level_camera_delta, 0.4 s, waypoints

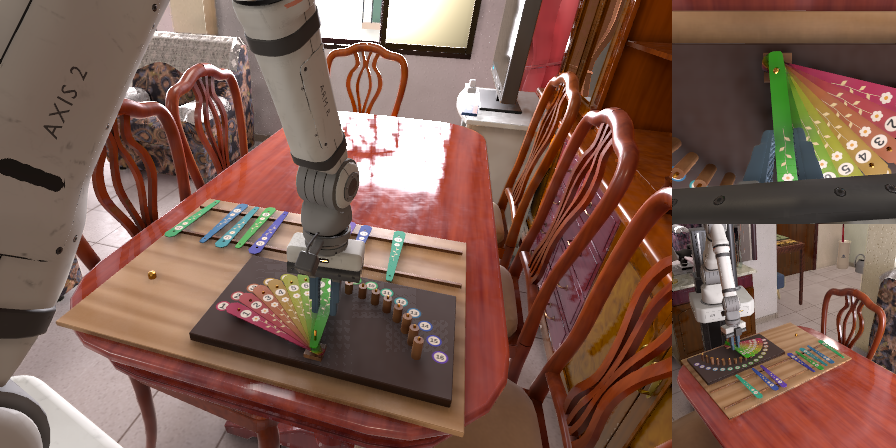R -3 450 500, 0 100 0, -98 0 19, 19. Base. Camera 513, 2 51 86, 100 -3 0

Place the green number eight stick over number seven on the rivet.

R500503499500500500515 B500500500
